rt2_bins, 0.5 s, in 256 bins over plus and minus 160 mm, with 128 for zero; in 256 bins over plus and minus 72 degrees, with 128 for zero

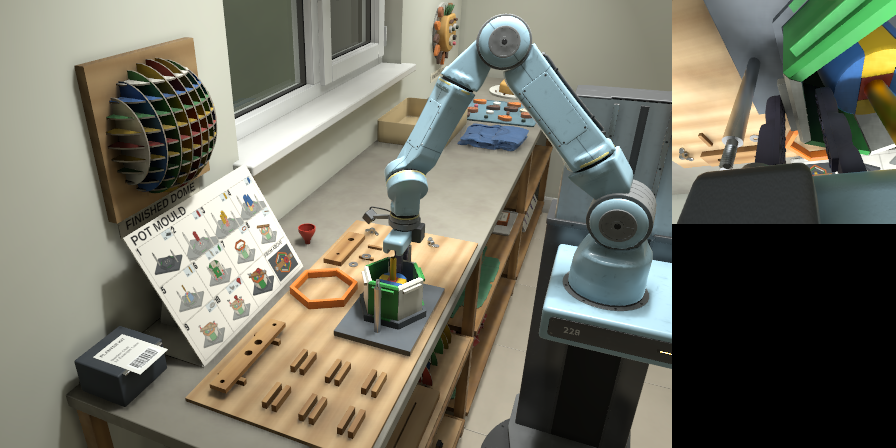R 146 -417 112, 0 0 -100, 100 0 0, 24. Base. Camera 1232 -65 784, -80 -38 -45, -42 91 -2

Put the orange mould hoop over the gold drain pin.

0 126 114 165 128 128 122 181 128 128 128
